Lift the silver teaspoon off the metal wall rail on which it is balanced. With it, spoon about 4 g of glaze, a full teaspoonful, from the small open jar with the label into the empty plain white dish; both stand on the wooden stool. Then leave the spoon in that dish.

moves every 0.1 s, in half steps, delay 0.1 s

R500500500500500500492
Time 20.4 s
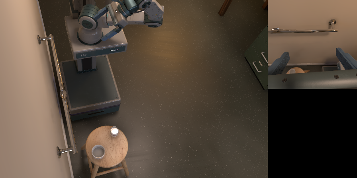C560 R491725450427564476466496594110e561758508

R498502496500496500500
R494506487500488500492
R487510479498478499500
R483514469496468500492
R481516466496462500500
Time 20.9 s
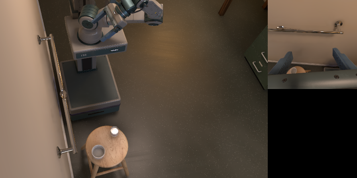C560 R489726446431564468455497589086e561757510

R482518464497462501491
R482518464497462501500
R483518465497462501492
R483516465496462500500e487466534
R483516465496462500492
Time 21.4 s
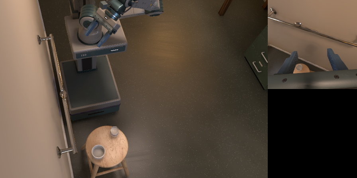C560 R485731436447563444427498568069e560750521

R483518465497462501500
R484516468497462501492
R484516468496462500500
R484516468496462500491
R486518469496462500500e446434524
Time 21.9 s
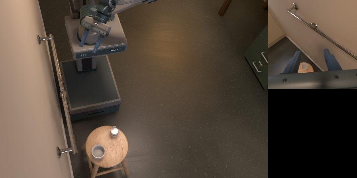C560 R480736427470561427408500538044e552736530

R486518469496462500492
R486516469497462501500
R485516470497462501500
R487514474497468501500
R491512481498476499500
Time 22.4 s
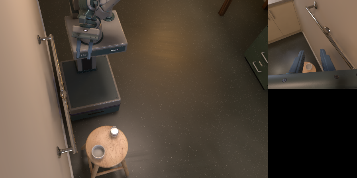C560 R476740419497559420400500504036e534717534

R495506488498484499500
hold
hold
R502500501
hold
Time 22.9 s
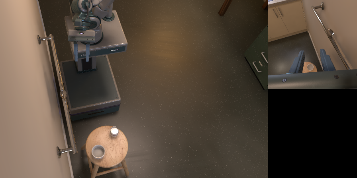C560 R476741417505559419400500494036e524710534

R490504494500498500500e493496492
R479508485500494500500e472482484
R461514468500488500500e435462473
R441520454498482499500e392448463
R429526447497478501500e362446459
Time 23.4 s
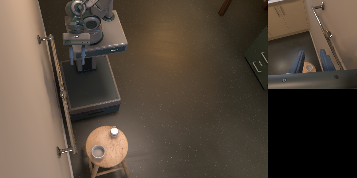C560 R470744412510559420401500488036e518706531

R426528445497476501500e343454459
R439522453497480501500
R456514468498486499500
R478508482500492500500
R491502492499496502500
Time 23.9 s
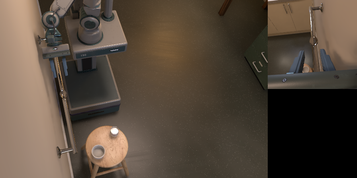C560 R454750400524558422404500471036e481696522

hold
hold
R502502501500502500497
R501508498
R502512497501500498497
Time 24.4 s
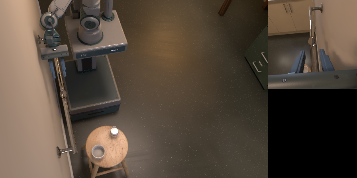C560 R454750399524557422404499471033e478696522

R501520494
R502526492500500500496
R502528492
R502528492
R501524494
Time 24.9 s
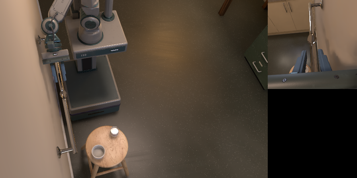C560 R454756397524557422405500470026e472696521

R503516495
R501508498
hold
R497500501501500498500
R500500500501500498474
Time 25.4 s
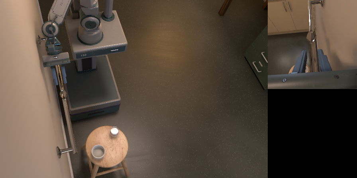C560 R454759397524557422405500470026e469696520

R500500500500500500500
hold
hold
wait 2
R500490500
R503480499
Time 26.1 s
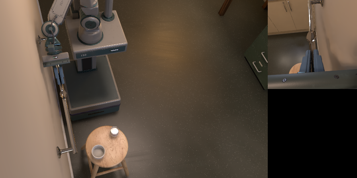C560 R454759397525558422405500470006e468696520

R511470502
R526464503500502500500
R552468510503506499500
R577476515505508499500e608508514
R590494525507510500500
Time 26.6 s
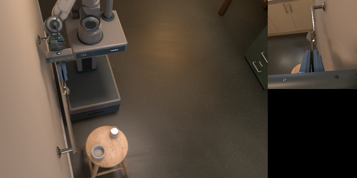C560 R460752398523558422404501472006e479696522

R594510534509510501500
R592524545510510499500
R587534553510510499500e609538540
R584540554512508500500e602544543
R585542552512508500500e591548546
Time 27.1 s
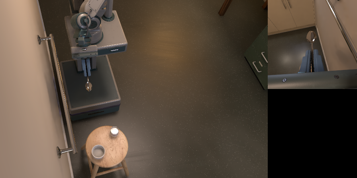C560 R484755408516564425402503482006e511703531

R587544549510508499500e583552548
R588546544510510499500
R576556540510512499500
R559570537512514500500
R535584535512516500500e553550520
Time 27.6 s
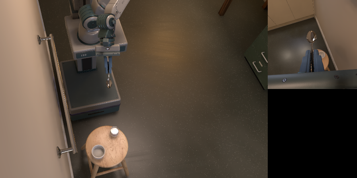C560 R507768421510571430400505491006e533717543

R518598529513520501500e551548509
R509608524513522501500e544546496
R505610519511522502500e543546490
R504610516511522502500e542546483
R506610513511522502500e544550477
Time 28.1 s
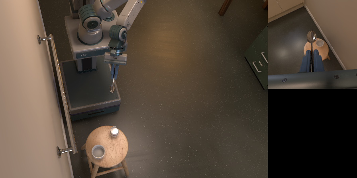C560 R513795428497578437401504510006e546730545

R508608507509520501500e544556472
R510608503508520502500
R511604502509520501500
R511596502507520500500
R507572500504514500500
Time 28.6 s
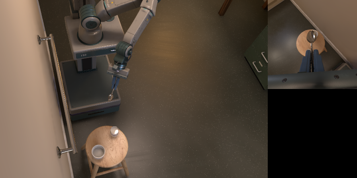C560 R515824430484583446405501530006e558746537

R504546500502508501500
R502522501503504499500
hold
R500500500500500500500
hold
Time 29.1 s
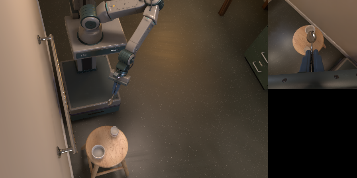C560 R516836430480584450407500538006e561753533

hold
R500504500e503510502
R500512500e503518502
R500520500e500524500
R500528500e500530500
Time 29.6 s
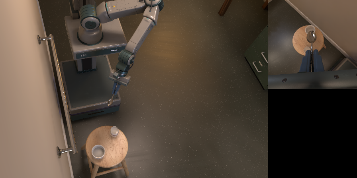C560 R516837430480584449407500538006e562755534

R500536500e501536498
R500544500e502540497
R498544499e500540496
R498542499e499540497
R500542500e500540500
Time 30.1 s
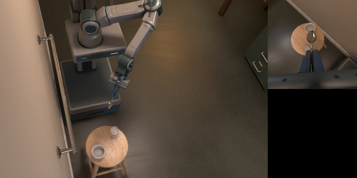C560 R516847430480584450407500538006e562765533

R500538500e499540502
R500540500e500542500
R500540500e500540500
R500540500e500540500
R500538500e500540500
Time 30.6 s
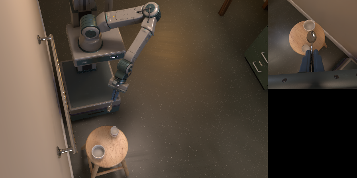C560 R516858430480584450407500538006e562776533

R500538500e500538500
R500538500e500538500
R498538499e500538500
R498538499e500540500
R500538500e499540502
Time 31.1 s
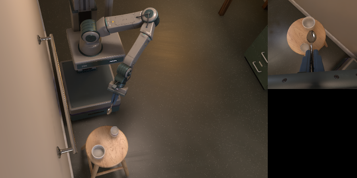C560 R516869430480584450407500538006e562786533

R500540500e499540502
R500544500e500542500
R500542500e500542500
R500540500e500542500
R500540500e500542500
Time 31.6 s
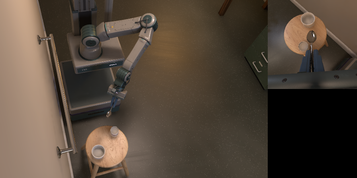C560 R516880430480584450407500538006e562798533

R500542500e500542500
R500542500e500542500
R500542500e500542500
R500540500e500542500
R500540500e500540500
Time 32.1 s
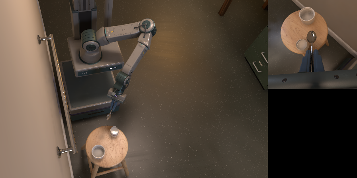C560 R516892430480584450407500538006e562809533

R499538502e500540500
R497536501e500538500
R500536500e500536500
R500532500e497534501
R500524500e497532505
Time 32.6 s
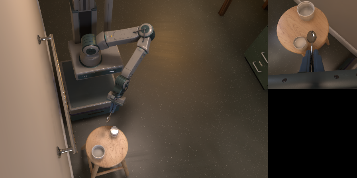C560 R516902430480584450407500538006e562819533

R500516500e498522503
R500508500e498510499
hold
hold
hold
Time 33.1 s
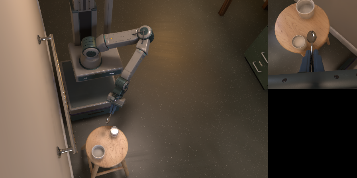C560 R516905430480584450407500538006e562824534

R507506492506500497500
R514510485516500493500
R523516476525500489500
R529518470530500488500
R532518465533500487500
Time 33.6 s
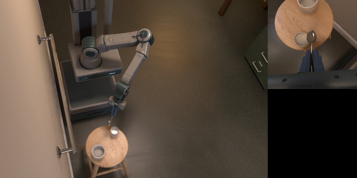C560 R520908426484591461407500538006e561822526

R531518467533500487500
R527520469529500487500
R522526474525500489500
R515538483513500494500
R505550491
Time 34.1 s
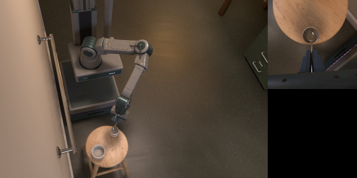C560 R527914418494599487408499538006e558823504

R501556498497500501500
R498556499497500501500
R498544499497500501500
R498530499
R500516500
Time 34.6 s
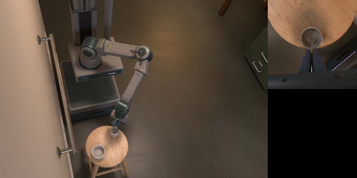C560 R527928417494599486408500538006e559830499

hold
hold
hold
hold
R502498501497500501500
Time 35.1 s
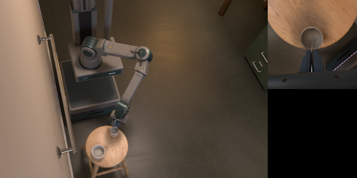C560 R527929417494599486408500538006e559832499

R504496509479500508500
R508496518455500518500e528502599
R509500524435500527500e534520636
R507506523426500531500e535556650
R505510519425500533500e527584636
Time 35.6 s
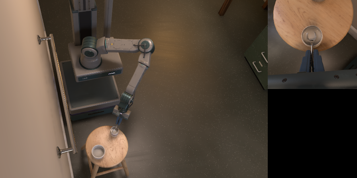C560 R529929421481586453407501538006e564833517

R501510514428502532500e517608618
R498498508453502521500e507572571
R498484503e499514525
R497482501501500498500e498472496
R502486501504500498500e496470491
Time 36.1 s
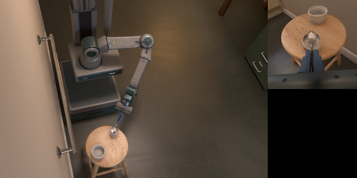C560 R529928423468555423407500538006e568850541

Re498480492
hold
hold
R498500499
hold
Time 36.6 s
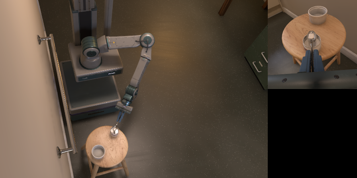C560 R529927423469557424408500538006e568846539

hold
hold
hold
hold
hold
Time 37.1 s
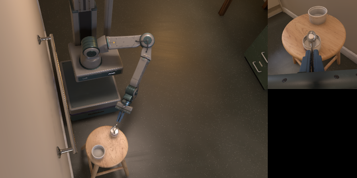C560 R529927423469557424408500538006e568846540

hold
hold
hold
hold
R491498488503500499500
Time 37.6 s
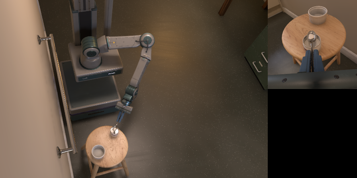C560 R529927423469557424407500538006e568846540

R479498472
R464496451504500498500e509550468
R451494437504500498500e506530434
R444492426504500498500e501510410
R442492425505500499500e495506402
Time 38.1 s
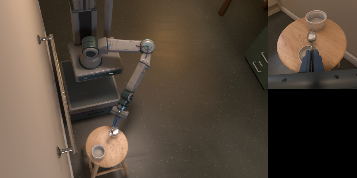C560 R521926412469560426408500538006e569853531

R445492428506500497500e492502407
R449494433507500495500e484496405
R461494445516500493500
R471496458524500491500
R484492472528498488500
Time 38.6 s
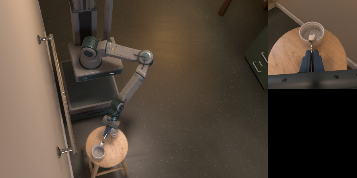C560 R508924394472568433408500538006e566850505

R492492479531498486500e437398417
R495492481534500485500
R493492480534500485500
R494494483534500485500
R495496485534500485500
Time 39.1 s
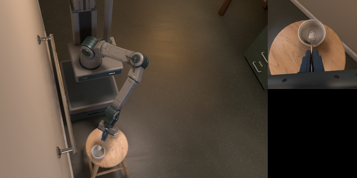C560 R505923388482588456407500538006e551828484

R495498485534500485500
R494498487534498485500
R494498487534498485500
R494496487531500486500
R495496488525500489500
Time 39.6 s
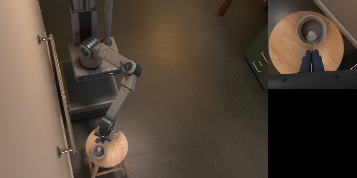C560 R504922385494599487407500538006e540829469

R497498494516500493500
R499500497509500496500
hold
hold
hold
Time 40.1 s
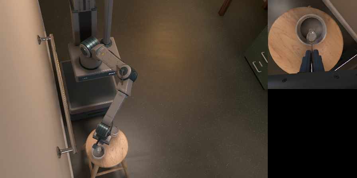C560 R503922383499600498407500538006e534831461

hold
hold
hold
hold
hold
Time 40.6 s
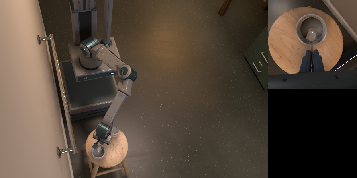C560 R503922383499600498407500538006e534831461

hold
R499486502497500501500
R501472505496500502500
R506456510494500503500e512466528
R512450519493500505500e518458541
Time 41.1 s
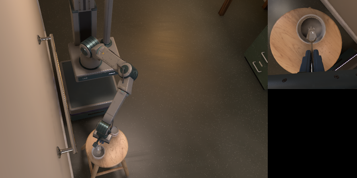C560 R504918384498600496407500538006e535829463

R525460540493500505500
R542478559494500503500
R551490571494500503500
R554496578496500502500
R556498579496500502500
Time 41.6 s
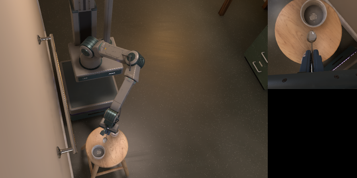C560 R513910398495599488407500538006e544820479

R555500576496500502500e532478584
R551504571496500502500
R543510562496500502500
R530512543
R516510523
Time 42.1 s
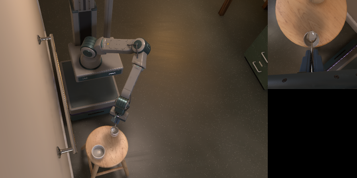C560 R526911417493598484407499538006e552815500

R506506510500500500500
R502502504
hold
hold
hold
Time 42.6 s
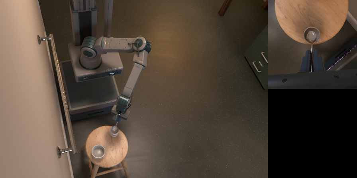C560 R528913419493598484407499538006e554816504

hold
R499510497
R499522495501500498500
R499536495
R499546495503500499500
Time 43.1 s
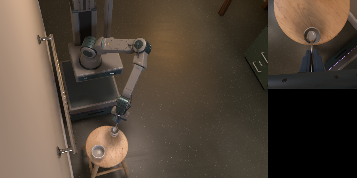C560 R527916418493599484407500538006e554817502

R499550495
R497548498500500500500
R498536499e503514488
R500526500e501508491
R500514500
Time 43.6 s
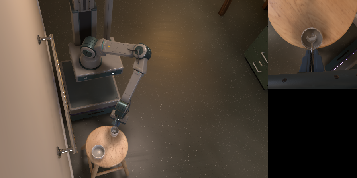C560 R527927417493599485407499538006e555823497

hold
hold
hold
hold
R502498501495500501500
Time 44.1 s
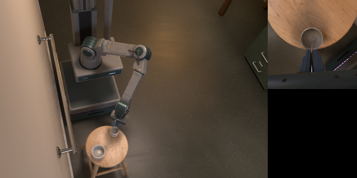C560 R527929417493599485407499538006e555824496

R504496509476500509500
R508496518457502519500
R511502525435502527500
R510508527421500533500
R504510521420500534500
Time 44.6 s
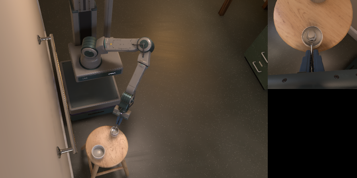C560 R529929421480585451408501538006e562828515

R497508512431502531500
R499496506459500518500
R499484502
R500482500501500498500
R500488500505500499500
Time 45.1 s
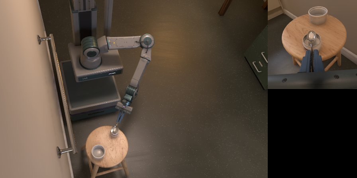C560 R529928423469554422407501538006e568851542

R500492500
hold
hold
hold
R500500500
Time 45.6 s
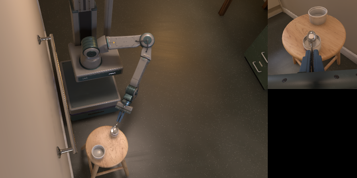C560 R529926423469556423407500538006e568846540

hold
hold
hold
hold
hold
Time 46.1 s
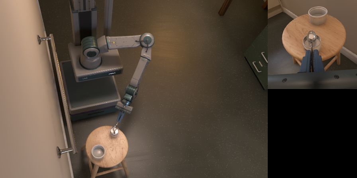C560 R529926423469556423407500538006e568846540

hold
R489500487
R478498471501502498500e508544491
R464496451504500498500e507542460
R449494436505500499500e506520430
